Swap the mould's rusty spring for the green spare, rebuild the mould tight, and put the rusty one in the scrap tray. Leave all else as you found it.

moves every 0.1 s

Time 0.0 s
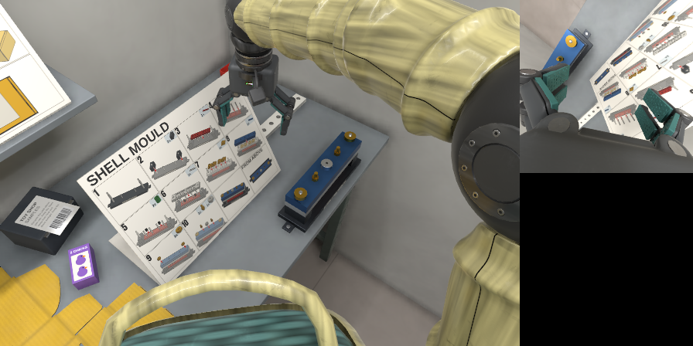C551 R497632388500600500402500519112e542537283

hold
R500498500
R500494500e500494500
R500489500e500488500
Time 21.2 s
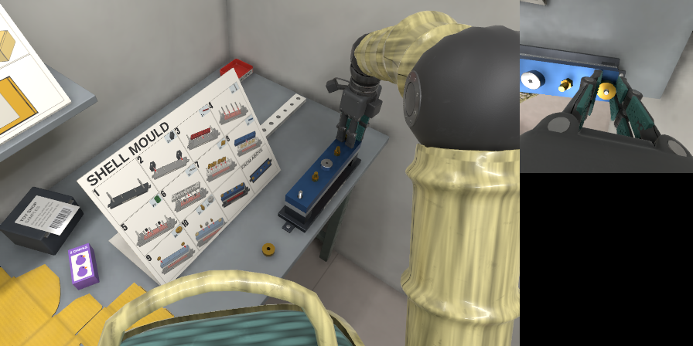C551 R557669418500600499572500569025e547554314

R501501501500490500500
R501501501500477500500e522499500
R501501501500461500500
R501501501500448501500
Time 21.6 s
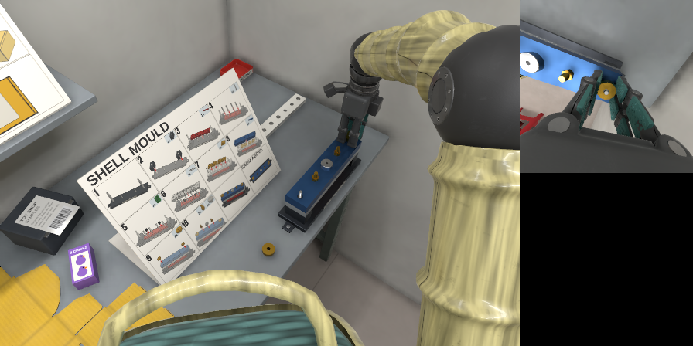C551 R557669418501600500545500589025e555553313

R501501501500442501500e550504501
R501501501500441501500
R501501501500441501500e551511502
R501501501500441501500
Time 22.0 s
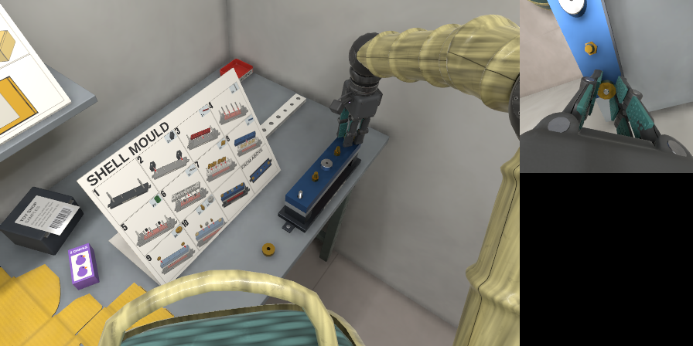C551 R557669418501600500459500591025e575556313

R501502501500441501500e549516504
R501502501500441501500
R501502501499441501500
R501502501499441501500e542523505
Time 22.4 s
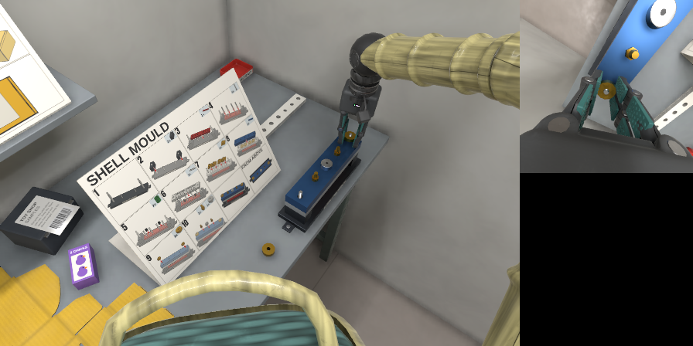C551 R557669418501600500403501525025e593562315

R501502501500441501500
R501502501500442501500e537525505
R501502501500443501500
R501502501500443501500
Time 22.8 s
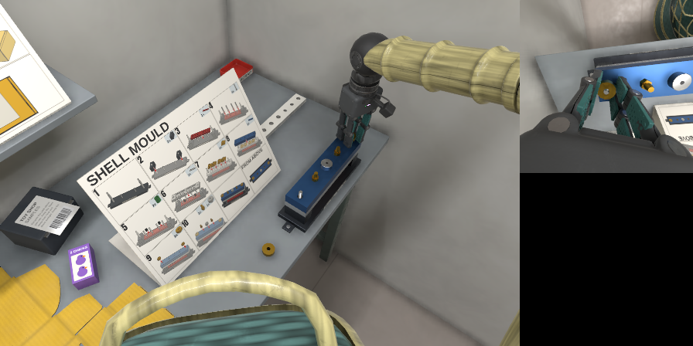C551 R557669418501600500419501441025e608572317

R501502501500443501500e529526506
R501502501500444501500
R501501501500445501500e524525506
R501501501500446501500
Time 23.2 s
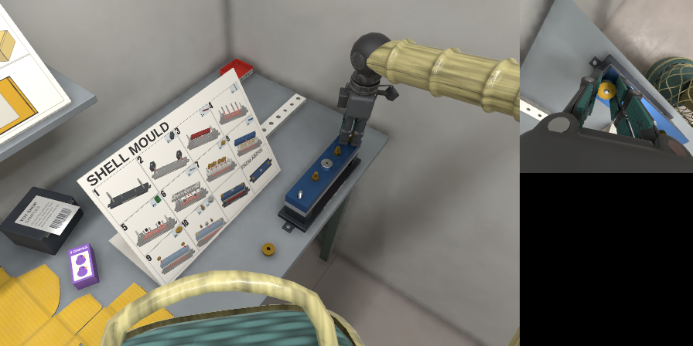C551 R557669418500600501491501400025e619582319

R501501501500446501500
R501501501500446501500e517523505
R501501501500447501500
R501501501500447501500e513521505
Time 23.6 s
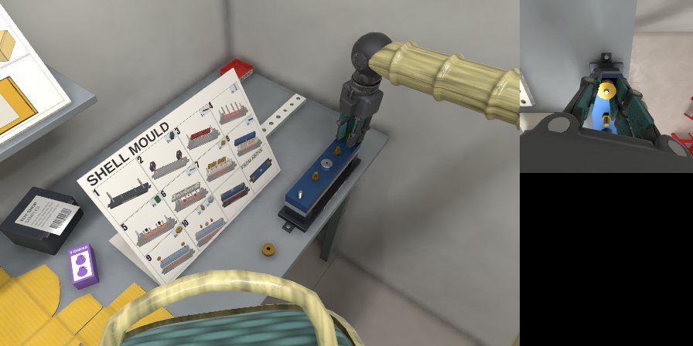C551 R557669418500600500559500419025e625591321

R501500501500450501500
R501500500500461501500e509515504
R501500500501474500500
R501498500500487500500
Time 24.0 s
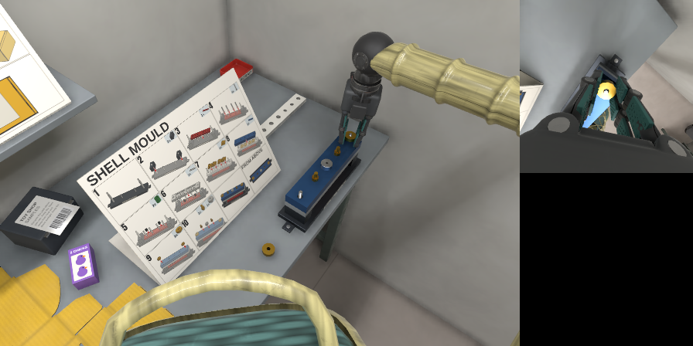C551 R557669418499600500597501476025e629597322

R501497500
hold
R501498500
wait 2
R500501500
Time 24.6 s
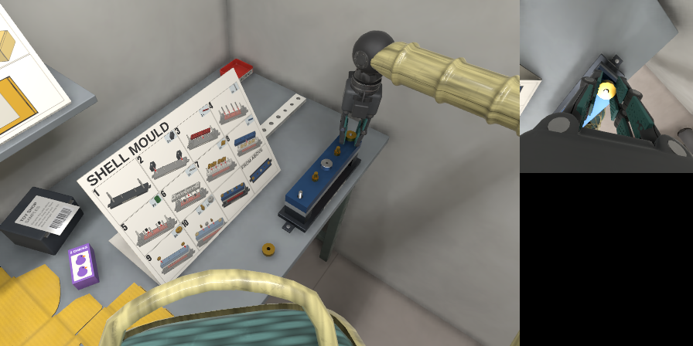C551 R557668418499600499598501479025e629597323

R500503500501499499500
R501503500501491499500
R501501500500479500500e504508502
R501501501500465500500
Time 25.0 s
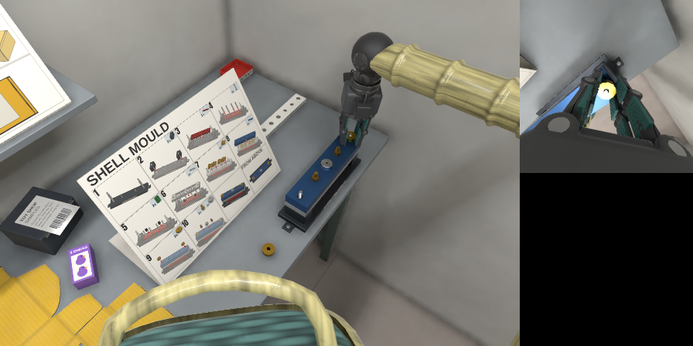C551 R557669418500600500600500502025e630598323

R501501500500455500500e507516504
R501501500500459500500
R501500501500471500500
R501499500500484500500
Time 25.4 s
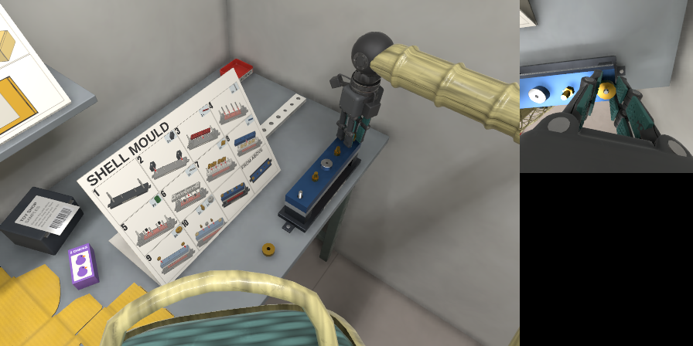C551 R557669418500600500585500552025e632603324

R501497500
hold
hold
hold
R500498500500500500517
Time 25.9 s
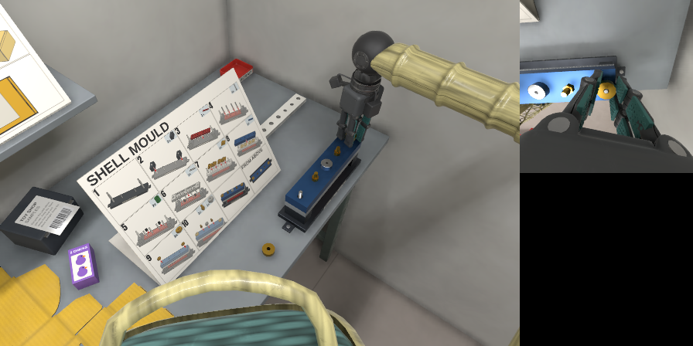C551 R557668418500600499584501554025e632604324

hold
hold
R500500500
R500500500500502499500
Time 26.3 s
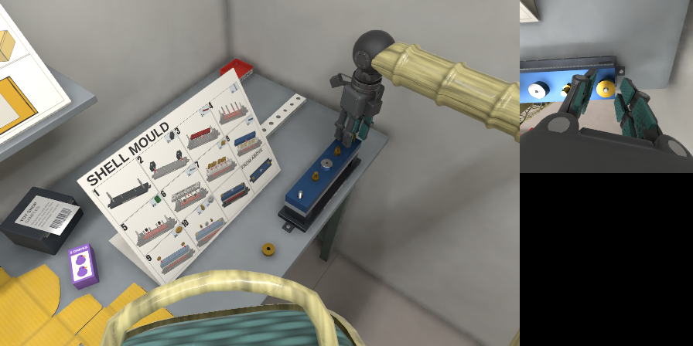C551 R557668418500600499584501554042e632603324

R500500500500509499500
R499500500500518500500e499497500
R499500500500531500500
R500500500500544500500e495489497
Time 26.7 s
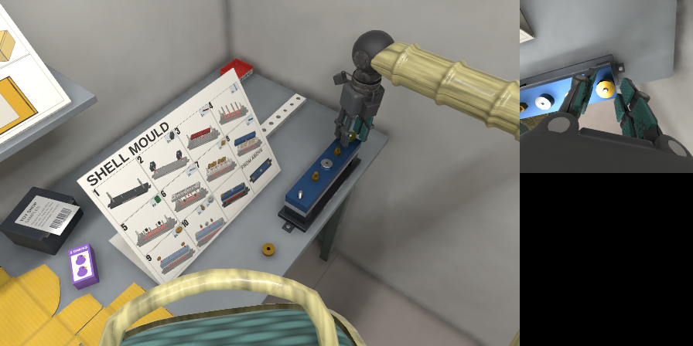C551 R558668418500600500596500529042e631601324

R499499500500550500500
R499499500500550500500
R499499499500550500500e492484496
R500499500500551500500
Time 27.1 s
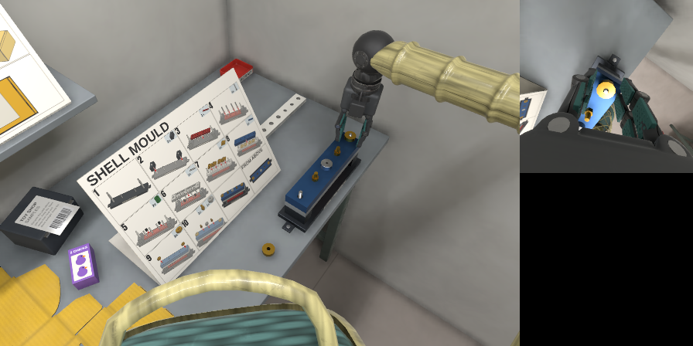C551 R557668418499600500589500454042e628594322

R500500500500551500500e490484496
R499501500500550499500
R500502500500550499500e488483496
R500502500500549500500
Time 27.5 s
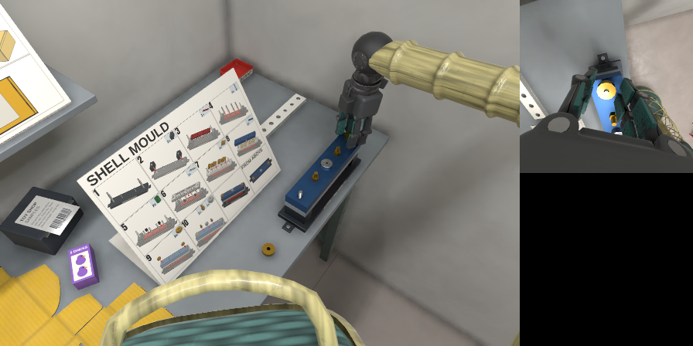C551 R557668418500600500531500405042e623587320

R500501500500539500500
R500501500500527500476
R500500500500514500500
hold
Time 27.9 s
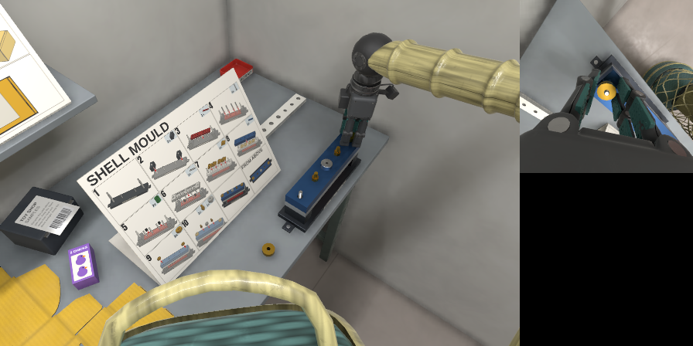C551 R557669418500600500488500401026e619582319

hold
R500500500500499500500
R500500500500492500492e505506502
R500500500500482500500
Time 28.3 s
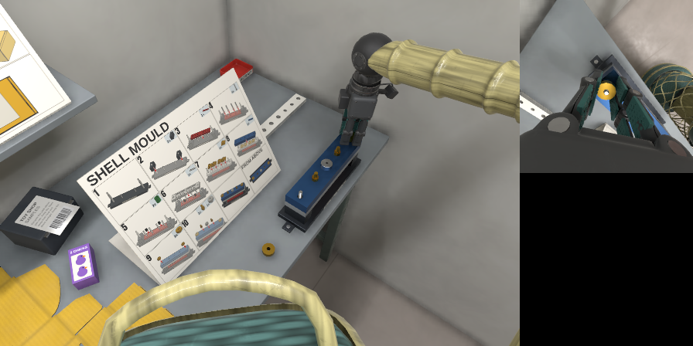C551 R557669418500600500492500400025e620583319

R500500500500468500500
R500501500500456500500e513518505
R500501501500450500500
R500500500500449501500
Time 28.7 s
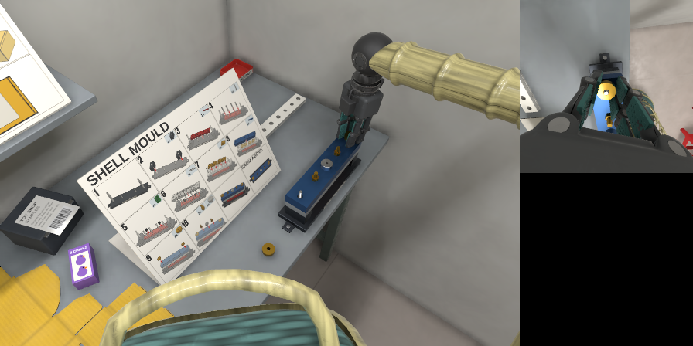C551 R557669418500600500559500419025e625589321

R500501500500450500500e512520505
R500501500500450500500
R500500500500449500500
R500500500500449500500e509517504
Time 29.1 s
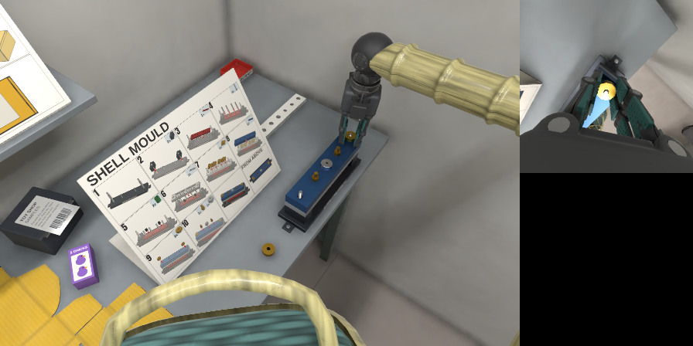C551 R557669418500600500599500484025e629597323

R501500500500450500500
R501500500500451501500e508516504
R501500500500461500500
R501500500500474500500
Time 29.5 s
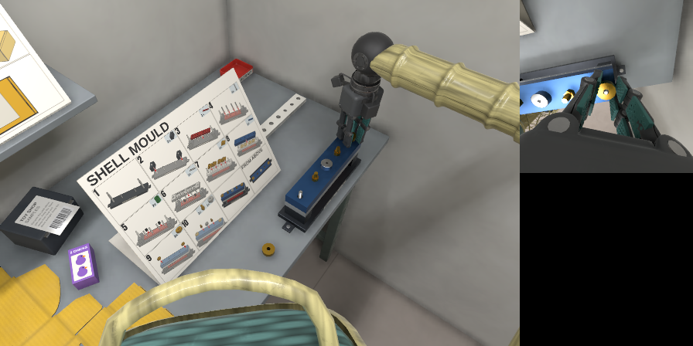C551 R557669418500600499588500547025e632603324

R501498500500486500500
R501496500
hold
hold
